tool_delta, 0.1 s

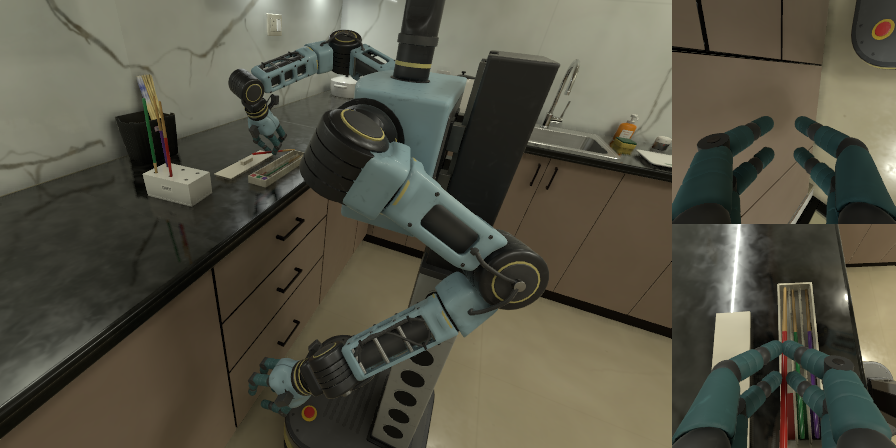R -162 347 969, 21 84 50, 91 2 -42, 0, tips 19 -8 130, 19 5 131, -19 10 131, -19 -10 131. L -88 655 378, -58 77 26, 71 64 -30, 20, tips 19 18 131, 19 -18 131, -19 -18 131, -19 18 131. Base. Camera 1283, 5 53 84, 100 -9 0

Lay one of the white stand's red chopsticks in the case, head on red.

R501502507499503496500t500503499i500496498m500496498r500505498 L500500500500500500501t500500500i500500500m500500500r500500500 B500500500
